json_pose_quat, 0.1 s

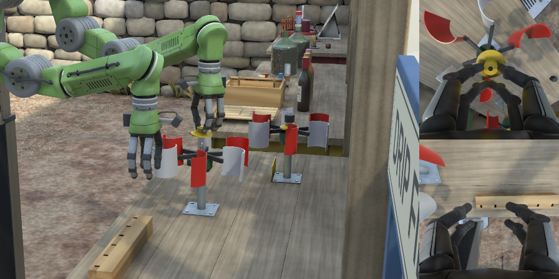R 463 -236 190, 0 0 -100, 2 -100 0, 60, tips 18 -38 147, 18 38 147, -18 38 147, -18 -38 147. L 563 14 237, -1 0 -100, -64 77 0, 19, tips 19 20 147, 18 -15 147, -18 -5 147, -18 5 147. Base. Camera 929 -1780 718, -19 94 -27, 98 20 1
{"right": {"position": [0.463, -0.236, 0.190], "rotation": [0.001, 1.000, 0.008, 0.002], "gripper": 0.060, "thumb": [0.018, -0.038, 0.147], "index": [0.018, 0.038, 0.147], "middle": [-0.018, 0.038, 0.147], "ring": [-0.018, -0.038, 0.147]}, "left": {"position": [0.563, 0.014, 0.237], "rotation": [0.006, 0.340, -0.941, 0.000], "gripper": 0.019, "thumb": [0.019, 0.020, 0.147], "index": [0.018, -0.015, 0.147], "middle": [-0.018, -0.005, 0.147], "ring": [-0.018, 0.005, 0.147]}, "base": [0.000, 0.000, 0.000]}

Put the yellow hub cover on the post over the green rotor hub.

{"right": {"rotation": [0.001, 1.000, 0.008, 0.001]}, "left": {"position": [0.565, 0.008, 0.224], "rotation": [0.004, 0.380, -0.925, 0.003], "gripper": 0.005, "thumb": [0.019, 0.002, 0.139], "index": [0.018, 0.011, 0.134], "middle": [-0.018, 0.020, 0.132], "ring": [-0.018, -0.021, 0.132]}}
